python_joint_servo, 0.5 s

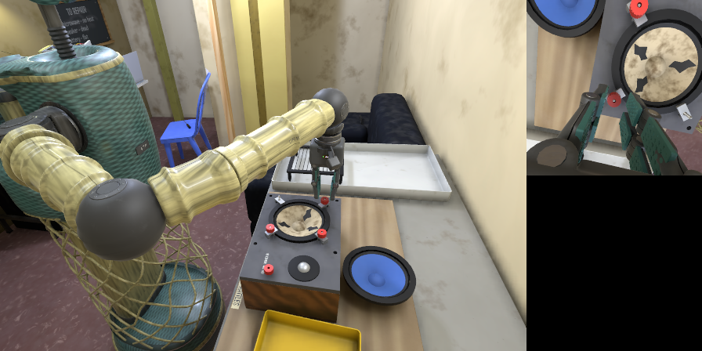R joints 94 28 89 93 -86 -91 153, 780 -11 1062, 0 0 -100, -100 -4 0, 29. Torso joints 701. Base. Camera 854 -664 1551, -30 78 -56, 95 31 -8
arm.servo_j([1.643, 0.483, 1.559, 1.623, -1.507, -1.592, 2.674])
arm.gripper.move(0.029)
torso.move(0.701)
base.move(0.000, 0.000, 0.000)

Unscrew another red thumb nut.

arm.servo_j([1.632, 0.481, 1.539, 1.622, -1.515, -1.571, 2.675])
